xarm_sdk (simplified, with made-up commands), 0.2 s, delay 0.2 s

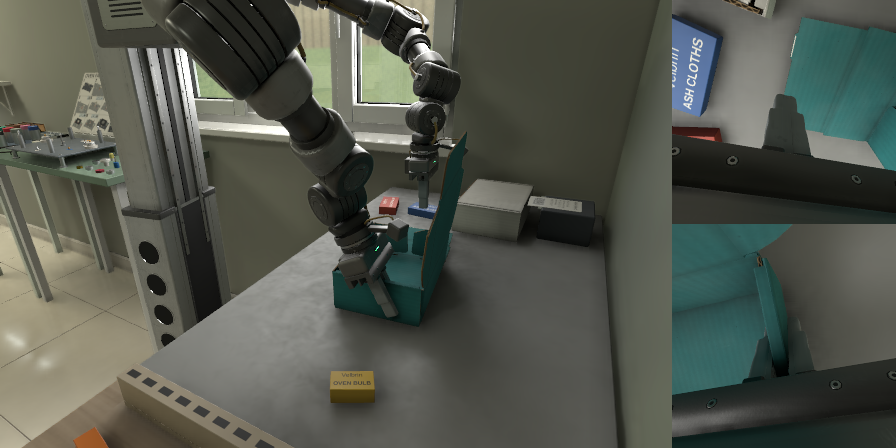R 501 -186 828, 45 -1 -89, -6 -100 -2, 9. L 489 203 877, 4 0 -100, -8 -100 0, 0. Base. Camera 625 -751 1224, -34 86 -39, 94 35 -3
right.set_servo_cartesian([500.8, -186.4, 827.8, -178.8, -26.8, -4.0])
right.set_gripper_position(71)
left.set_servo_cartesian([489.0, 203.4, 877.1, 179.9, -2.2, -4.5])
left.set_gripper_position(0)
base.move(0.0, 0.0, 0.0)

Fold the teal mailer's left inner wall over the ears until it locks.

right.set_servo_cartesian([501.6, -186.9, 814.6, -178.5, -27.4, -4.0])
right.set_gripper_position(57)
left.set_servo_cartesian([493.2, 211.4, 844.2, 179.9, -0.5, -4.4])
